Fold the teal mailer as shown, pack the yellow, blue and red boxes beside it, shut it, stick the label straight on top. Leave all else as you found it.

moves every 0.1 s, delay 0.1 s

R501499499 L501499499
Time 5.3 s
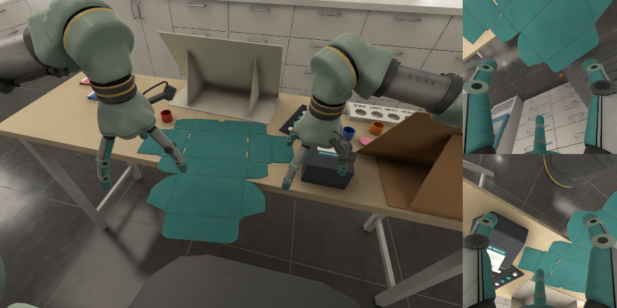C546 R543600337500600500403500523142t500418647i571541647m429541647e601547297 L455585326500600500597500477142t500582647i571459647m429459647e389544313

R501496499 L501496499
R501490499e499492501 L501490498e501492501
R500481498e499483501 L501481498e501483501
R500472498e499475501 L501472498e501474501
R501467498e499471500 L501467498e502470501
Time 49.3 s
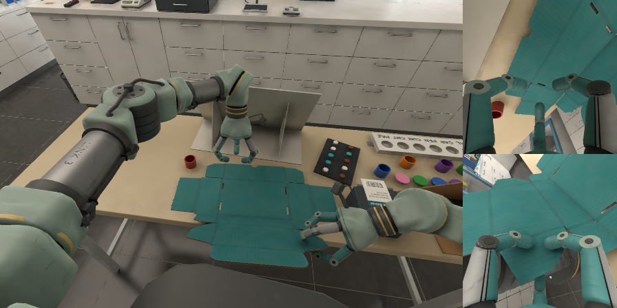C546 R542632304418557503557579523017t500482631i512507630m486508630e635577252 L503631370500597476582487445044t500530633i527485633m474485632e452563335

R499510490513500499500t500499502i505503503m497502503
R498511490513500499500
R498511490513500499500
R498511490513500499500
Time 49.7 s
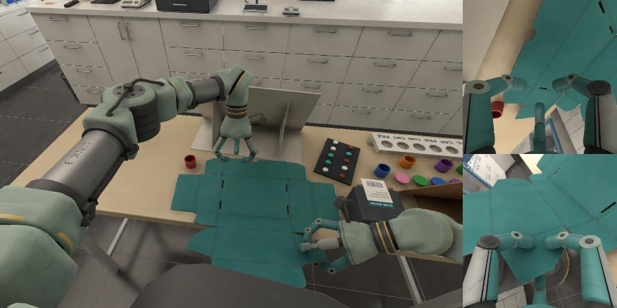C546 R542636301419557513557574536022t500481633i517510633m484510633e636578247 L503631370500597476582487445044t500530633i527485633m474485632e452563335

R498511491512500499500m499500500
R498511492512500499500
R498507495508500499500
hold
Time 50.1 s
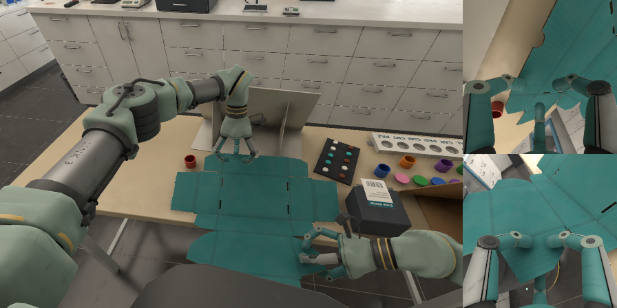C546 R542640299419555521558567546023t500480633i517510633m483510633e637581243 L503631370500597476582487445044t500530633i527485633m474485632e452563335

R499499499
hold
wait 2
L499505505
L499510510
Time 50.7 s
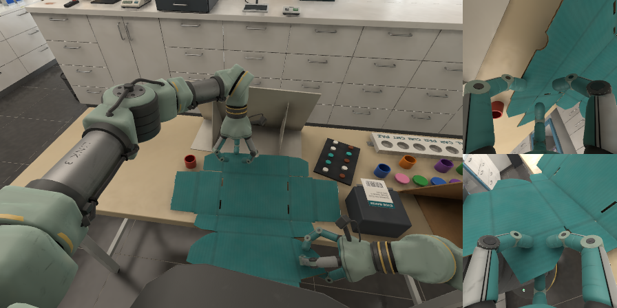C546 R542641299419555521558567546023t500480633i517510633m483510633e637581242 L503632371500597476582487445044t500530633i527485633m474485632e453563335

L499514511
L499512507
L499511504
L499511502
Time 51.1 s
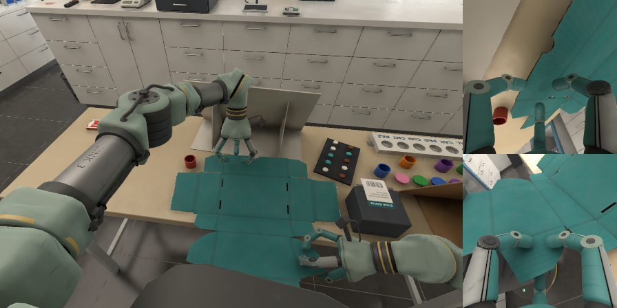C546 R542641299419555521558567546023t500480633i517510633m483510633e637581242 L503637374500597476582487445044t500530633i527485633m474485632e459566334

L499511502
L499510501
L499506500
L498503498
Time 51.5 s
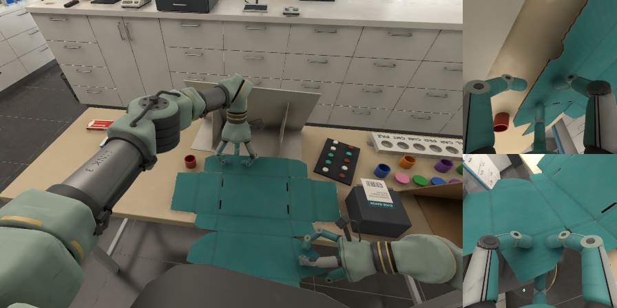C546 R542641299419555521558567546023t500480633i517510633m483510633e637581242 L503641375500597476582487445044t500530633i527485633m474485632e463569333

L498501494
L497502489
L497502486
L497503485
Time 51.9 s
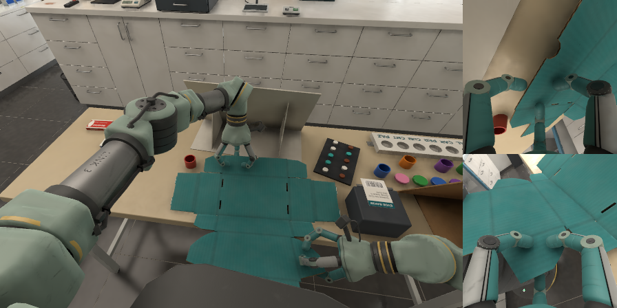C546 R542641299419555521558567546023t500480633i517510633m483510633e637581242 L503642373500597476582487445044t500530633i527485633m474485632e458569334

L498502486
L498502487
L498501491
L498500494
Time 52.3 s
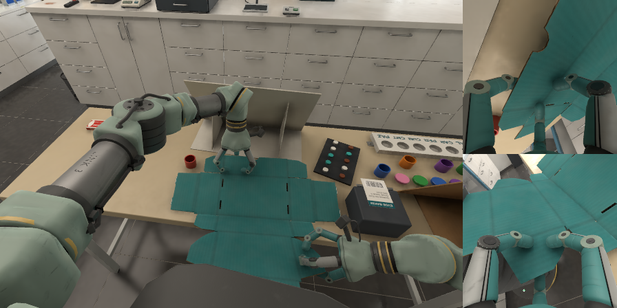C546 R542641299419555521558567546023t500480633i517510633m483510633e637581242 L502643369500597476582487445044t500530633i527485633m474485632e454570334

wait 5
L499498498
hold
hold
hold
R497496501498500500500t500496500i503502500m497502500
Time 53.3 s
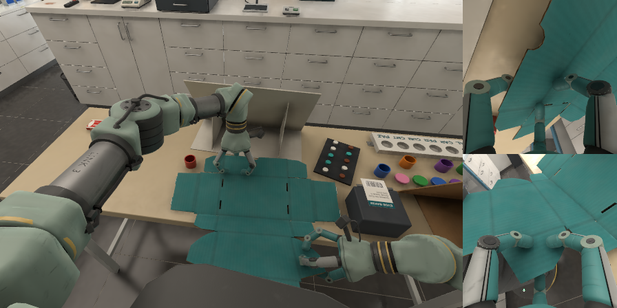C546 R542641299419555521558567546023t500480633i517510633m483510633e637581242 L502643368500597476582487445044t500530633i527485633m474485632e453570334

R496494503495500500500t500488500i510506500m489506500
R496492505492500500500t500486505i517510510m483510510
R497492505492500500500t500484510i514508510m485509511
R506494503t500489509i510505508
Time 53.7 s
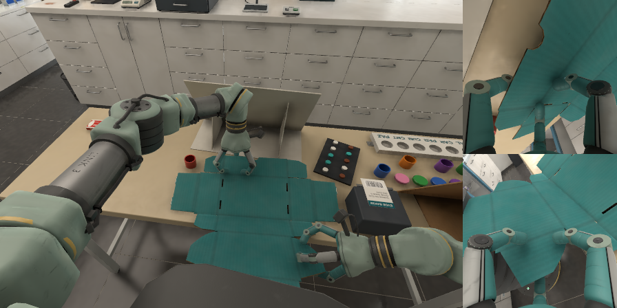C546 R541639300419557517558571541057t500465638i532519641m468518641e636580245 L502643368500597476582487445044t500530633i527485633m474485632e453570334

R516495500498500500500
R523497498t500498502
R525497497t500498500
R525497497t500501499
